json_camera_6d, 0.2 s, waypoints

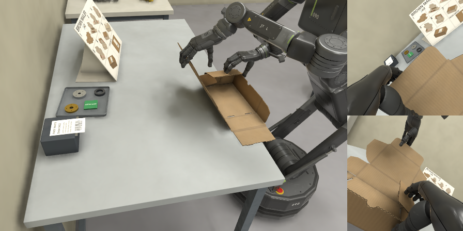R 280 -189 1266, -52 75 41, -80 -27 -53, 83, tips 16 -3 126, 21 96 126, 4 95 125, -12 91 122, -28 92 108. L 86 -197 1030, -12 75 65, 99 5 12, 88, tips 15 4 125, 21 -99 125, 4 -98 125, -12 -99 122, -28 -99 105. Base. Camera 1551, 4 -76 -65
{"right": {"position": [0.280, -0.189, 1.266], "rotation": [0.293, 0.604, -0.741, -0.802, -0.266, -0.535], "gripper": 0.083, "thumb": [0.016, -0.003, 0.126], "index": [0.021, 0.096, 0.126], "middle": [0.004, 0.095, 0.125], "ring": [-0.012, 0.091, 0.122], "little": [-0.028, 0.092, 0.108]}, "left": {"position": [0.086, -0.197, 1.030], "rotation": [-0.057, -0.655, 0.753, 0.991, 0.053, 0.121], "gripper": 0.088, "thumb": [0.015, 0.004, 0.125], "index": [0.021, -0.099, 0.125], "middle": [0.004, -0.098, 0.125], "ring": [-0.012, -0.099, 0.122], "little": [-0.028, -0.099, 0.105]}, "base": [0.000, 0.000, 0.000]}

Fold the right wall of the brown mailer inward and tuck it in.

{"right": {"position": [0.279, -0.189, 1.266], "rotation": [0.294, 0.604, -0.740, -0.802, -0.265, -0.535], "gripper": 0.068, "thumb": [0.015, 0.001, 0.126], "index": [0.021, 0.091, 0.126], "middle": [0.004, 0.095, 0.125], "ring": [-0.012, 0.091, 0.122], "little": [-0.028, 0.092, 0.108]}, "left": {"position": [0.121, -0.223, 1.034], "rotation": [-0.057, -0.653, 0.755, 0.992, 0.047, 0.115], "gripper": 0.088, "thumb": [0.015, 0.004, 0.125], "index": [0.021, -0.099, 0.125], "middle": [0.004, -0.098, 0.126], "ring": [-0.012, -0.099, 0.122], "little": [-0.028, -0.099, 0.105]}, "base": [0.000, 0.000, 0.000]}
